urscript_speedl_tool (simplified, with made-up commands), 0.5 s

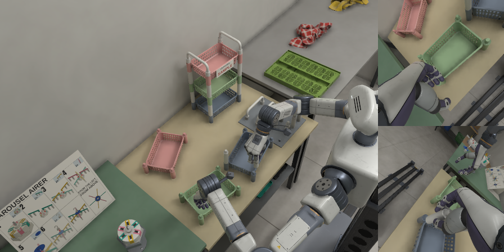R 185 1348 905, 1 100 0, -63 0 -78, 15, tips 15 31 124, 24 59 126, 6 63 125, -10 42 56, -22 42 51. L -27 1362 682, 21 91 -35, 48 -41 -78, 42, tips 15 -19 124, 21 -75 125, 4 -75 125, -12 -76 122, -27 -78 109. Base. Camera 1508, -7 77 64, 100 9 0

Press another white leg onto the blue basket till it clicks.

right: speedl(in_tool([0.001, 0.019, 0.004, 0.00, -0.01, 0.02]), a=5)
right: rq_move(255)
right: set_thumb([0.000, 0.000, 0.000])
right: set_index([0.000, 0.000, 0.000])
right: set_middle([0.000, 0.000, 0.000])
right: set_ring([0.000, 0.000, 0.000])
right: set_little([0.000, 0.000, 0.000])
left: speedl(in_tool([0.000, 0.000, 0.000, 0.00, 0.00, 0.00]), a=5)
left: rq_move(144)
left: set_thumb([0.000, 0.000, 0.000])
left: set_index([0.000, 0.000, 0.000])
left: set_middle([0.000, 0.000, 0.000])
left: set_ring([0.000, 0.000, 0.000])
left: set_little([0.000, 0.000, 0.000])
set_base([0.000, 0.000, 0.000])
